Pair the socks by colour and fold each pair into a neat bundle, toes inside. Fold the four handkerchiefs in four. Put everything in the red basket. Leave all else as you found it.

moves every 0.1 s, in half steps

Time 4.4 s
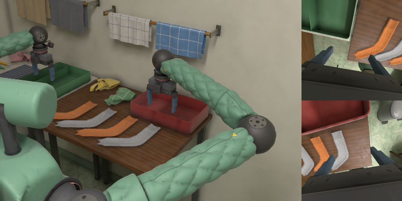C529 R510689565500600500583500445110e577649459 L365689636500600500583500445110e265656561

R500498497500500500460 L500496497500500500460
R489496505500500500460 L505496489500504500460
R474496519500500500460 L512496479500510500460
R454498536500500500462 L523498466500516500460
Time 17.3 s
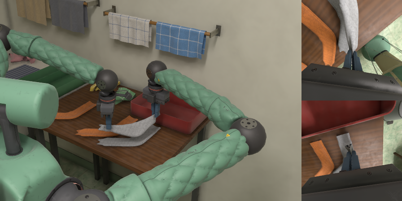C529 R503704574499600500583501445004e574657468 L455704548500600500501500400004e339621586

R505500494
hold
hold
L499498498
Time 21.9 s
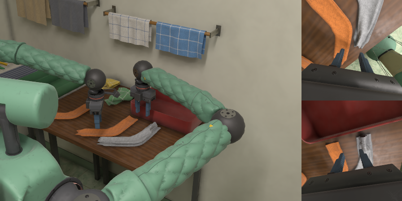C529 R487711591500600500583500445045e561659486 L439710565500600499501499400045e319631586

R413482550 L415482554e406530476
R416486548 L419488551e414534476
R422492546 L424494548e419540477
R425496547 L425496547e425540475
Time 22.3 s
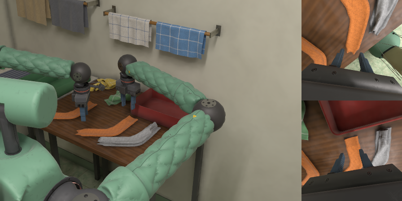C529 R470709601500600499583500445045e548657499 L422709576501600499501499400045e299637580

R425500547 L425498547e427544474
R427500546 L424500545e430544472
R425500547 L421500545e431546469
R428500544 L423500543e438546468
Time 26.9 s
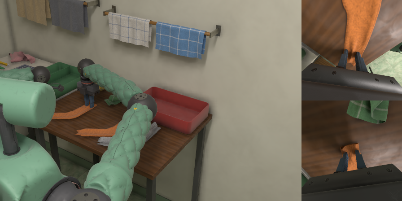C529 R419728635500600500583500445023e490669530 L370728610500600500501500400023e257671554

hold
R502502496500500500493 L500500497501500502493
hold
R502502496500500500496 L500500497500500500497
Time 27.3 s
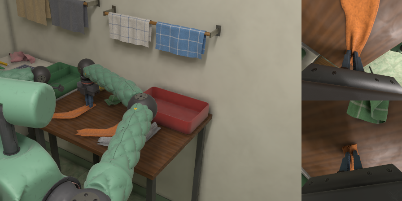C529 R419728635500600500583500445011e490669530 L370728610500600500501500400010e257671554

hold
R500500497500500500497 L500502497500500500497
hold
R500502497
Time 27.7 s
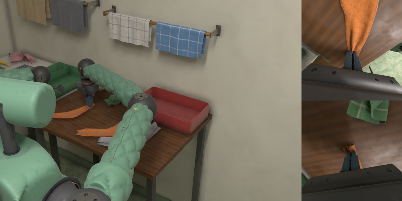C529 R419728635500600500583500445003e490669530 L370728610500600500501500400004e257671554

L500500497
hold
R500502497500500500504 L500502497500500500504
hold
L500500497
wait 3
R501486494 L500484497
R501468492 L501466494
R503444488 L503444490
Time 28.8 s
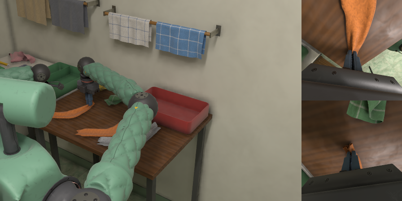C529 R419725634500600500583500445003e491668529 L370725609500600500501500400004e257671554

R505430484 L505432486
R512428482 L510430483
R516438481 L516438481
R527444476 L527444476500500500500
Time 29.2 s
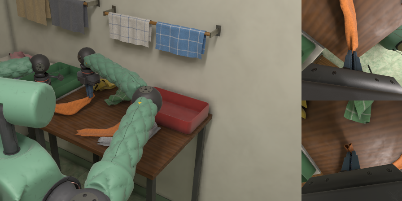C529 R421713632500600500583500445003e495660528 L372713607500600500501500400004e258669555

R535450467 L537448469
R550452459 L548452460e528462524
R554460456 L556460455
R560472454 L560472454
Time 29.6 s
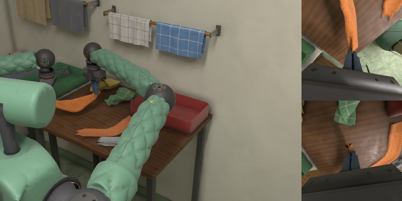C529 R430704625500600500583500445003e507655523 L381704600500600500501500400004e262662559

R562486455 L560488454
R562496455 L563496454
R565498453 L568496451
R570496450 L573496447e557454538
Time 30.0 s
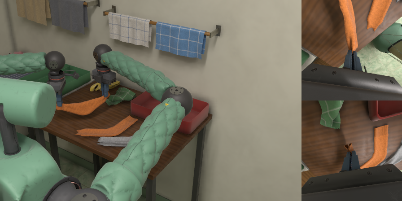C529 R444702614500600500583501445003e522655516 L396702589500600500501500400004e271655566

R571496448 L574496449
R571496448 L573496447
R569498452 L570498450
R564498456 L565498453e563466533
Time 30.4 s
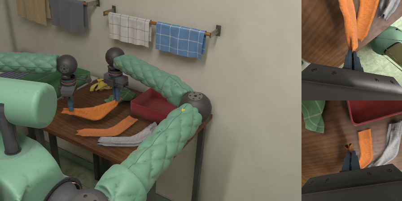C529 R457702606500600500583501445003e537655507 L409702580500600500501500400004e284646573

R560498457 L560498457e561466530
R560500454 L560500454e565466529
R559504452 L559504452
R556508455 L556508455
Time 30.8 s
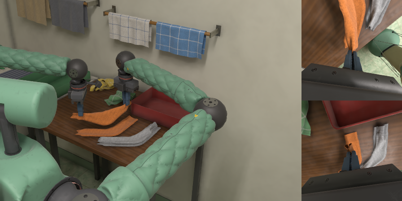C529 R471703596500600500583501445003e549656498 L423703570500600500501500400004e297638579

R550510459 L551510461
R536514471 L536512471
R518516484 L520516483
R507524493 L506524491e517506510
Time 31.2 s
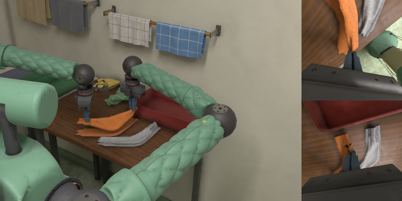C529 R478707591500600500583500445003e555658492 L430707566500600500501500400004e305636582

R500530497 L500530497e513508508
R500534497 L499532498
R498530501 L498530501
R494524509 L494526509
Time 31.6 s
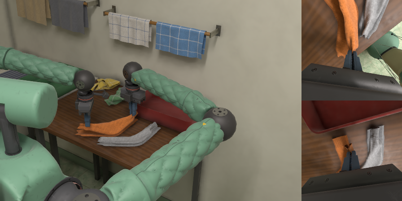C529 R478714591500600500583500445003e556661492 L429714566500600500501500400004e306638584

R488522518 L488524518
R486520522e476510525 L486520522
R486522522e476512525 L486522522
R490522520502500499500e478518524 L490524520
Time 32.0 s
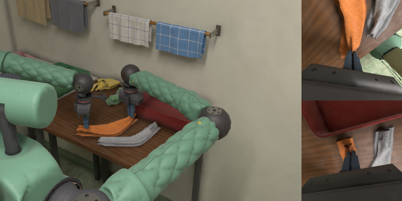C529 R475719596500600500583500445003e552663495 L426719571500600500501500400004e303642583

R490526517 L490526517
R494526512 L494526512
R494526509 L495526511
R496524505 L498524504
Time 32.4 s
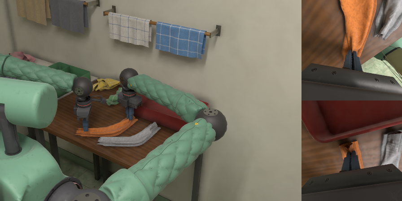C529 R473725599500600500583500445003e550666498 L425725574500600500501500400004e302645584

R498518501 L498518501e506506505
R499508498
hold
hold
hold
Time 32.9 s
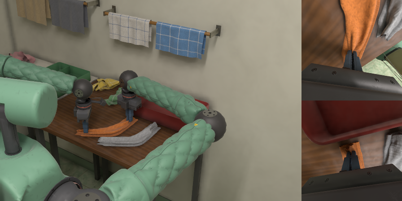C529 R473727600500600500583500445003e550668499 L425727574500600500501500400004e302645584

hold
L500498497
hold
R500498497 L500498497
hold
L500500497
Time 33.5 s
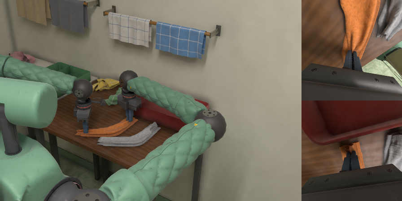C529 R473727600500600500583500445003e550668499 L425727574500600500501500400004e302645584

hold
hold
hold
R500498497500500500532 L500498497500500500531
hold
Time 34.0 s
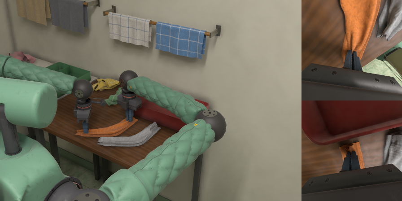C529 R473727600500600500583500445007e550668499 L425728574500600500501500400004e302646584

hold
hold
hold
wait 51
R504476495 L499482498500500497500
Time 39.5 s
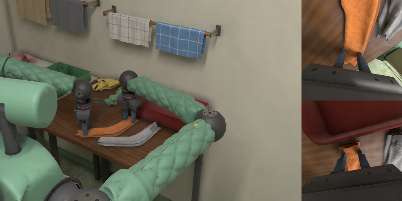C529 R473727600500600500583500445035e550668499 L425728574500600500501500400034e302646584

R506454491 L496468498501500494500
R506440491 L496458498501500492500
R505446489 L495462496500500493500
R504466492 L499476498
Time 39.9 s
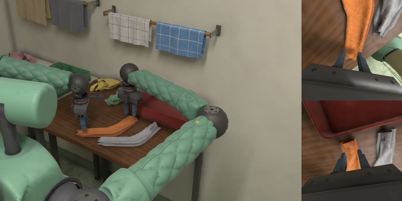C529 R474717598500600500583500445035e551663497 L424720574505600500501500400035e297646582

hold
L502496499
hold
hold
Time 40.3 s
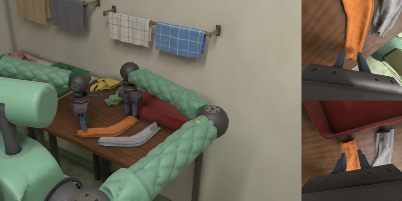C529 R474717598500600500583500445035e551662497 L424720574505600500501500400035e297646581

hold
hold
R500496497 L499498496
hold
hold
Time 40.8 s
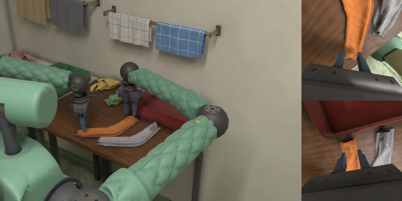C529 R474716598500600500583500445035e551662497 L424720574505600500501500400035e297646581

L500496497
hold
R504486495500500500540 L500496497502500496540
R511470487500500500540 L498494497502500489540
R524448478500500500539 L492492496502500482540
R537430469 L489492495500500473531
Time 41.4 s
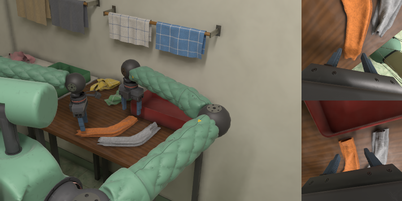C529 R476711596500600500583500445080e553660495 L423720574512599500501500400071e292649579

R546424462 L489492495499500468500
R551428458 L491494494500500466500e430542462
R556444457 L494496495501500470500e441540466
R560456454 L495496496501500474500e452540471
